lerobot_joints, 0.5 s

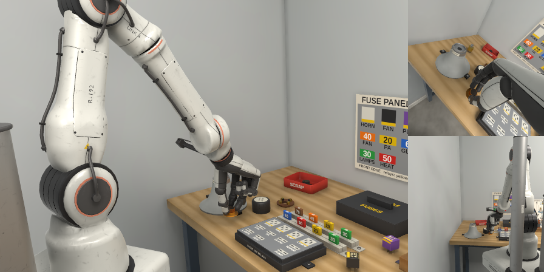R joints 20 7 138 93 11 -99, 531 -103 71, 3 13 -99, 97 -25 0, 18, tips 21 46 176, 34 85 178, 9 86 178, -14 58 85, -30 58 77. Torso joints 562. Base. Camera -452 -544 536, 86 45 -22, 44 -89 -7
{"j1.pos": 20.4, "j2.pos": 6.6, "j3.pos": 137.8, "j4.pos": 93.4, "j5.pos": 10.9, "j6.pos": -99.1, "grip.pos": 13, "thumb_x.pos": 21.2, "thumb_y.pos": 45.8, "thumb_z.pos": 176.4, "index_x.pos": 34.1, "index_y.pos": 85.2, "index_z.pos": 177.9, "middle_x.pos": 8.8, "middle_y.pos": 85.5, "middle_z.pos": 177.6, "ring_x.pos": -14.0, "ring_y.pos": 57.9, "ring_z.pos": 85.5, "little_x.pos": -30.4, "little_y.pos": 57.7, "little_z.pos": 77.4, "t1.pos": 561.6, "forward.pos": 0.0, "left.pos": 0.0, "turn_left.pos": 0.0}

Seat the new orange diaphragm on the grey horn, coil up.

{"j1.pos": 20.0, "j2.pos": 0.1, "j3.pos": 135.6, "j4.pos": 46.3, "j5.pos": 14.3, "j6.pos": -53.3, "grip.pos": 2, "thumb_x.pos": 21.2, "thumb_y.pos": 51.8, "thumb_z.pos": 175.4, "index_x.pos": 33.1, "index_y.pos": 81.5, "index_z.pos": 176.9, "middle_x.pos": 8.8, "middle_y.pos": 83.5, "middle_z.pos": 176.8, "ring_x.pos": -14.8, "ring_y.pos": 60.1, "ring_z.pos": 82.4, "little_x.pos": -29.8, "little_y.pos": 58.8, "little_z.pos": 74.7, "t1.pos": 561.6, "forward.pos": -0.1, "left.pos": 0.0, "turn_left.pos": 0.0}
